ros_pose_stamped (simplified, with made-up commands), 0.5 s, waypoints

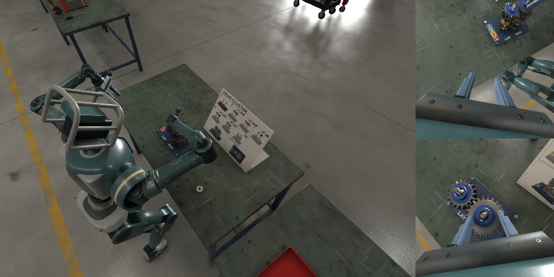R 468 23 146, 37 34 -87, 69 -72 1, 53. L 340 410 239, 30 -39 -87, -78 -62 1, 43. Base. Camera -49 -707 1213, 44 42 -80, 68 -73 -1
right_pose: {position: {x: 0.4681, y: 0.0231, z: 0.1460}, orientation: {x: -0.896, y: -0.360, z: -0.242, w: 0.093}}
right_gripper: {position: 0.0532}
left_pose: {position: {x: 0.3401, y: 0.4099, z: 0.2395}, orientation: {x: 0.872, y: -0.417, z: 0.228, w: 0.117}}
left_gripper: {position: 0.0427}
base: {forward: 0.0000, left: 0.0000, turn_left: 0.000}

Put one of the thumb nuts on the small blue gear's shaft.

right_pose: {position: {x: 0.4191, y: -0.0885, z: 0.1468}, orientation: {x: -0.953, y: -0.248, z: -0.169, w: 0.041}}
left_pose: {position: {x: 0.3400, y: 0.4098, z: 0.2397}, orientation: {x: 0.872, y: -0.417, z: 0.228, w: 0.117}}
base: {forward: 0.0000, left: 0.0002, turn_left: 0.000}
